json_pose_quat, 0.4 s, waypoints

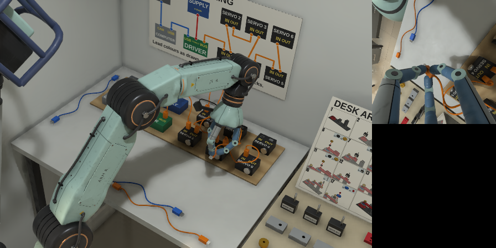R 438 -173 137, -35 2 -94, 94 -3 -35, 20, tips 0 -26 144, 11 -8 142, -12 -7 141. Base. Camera -564 -673 1152, 66 40 -64, 56 -83 5
{"arm": {"position": [0.438, -0.173, 0.137], "rotation": [0.129, -0.708, -0.684, 0.120], "gripper": 0.020, "thumb": [0.000, -0.026, 0.144], "index": [0.011, -0.008, 0.142], "middle": [-0.012, -0.007, 0.141]}, "base": [0.000, 0.000, 0.000]}

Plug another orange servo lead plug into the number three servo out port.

{"arm": {"position": [0.504, -0.163, 0.169], "rotation": [0.022, -0.713, -0.701, 0.015], "gripper": 0.027, "thumb": [0.000, -0.025, 0.144], "index": [-0.019, -0.009, 0.122], "middle": [0.017, -0.008, 0.123]}}
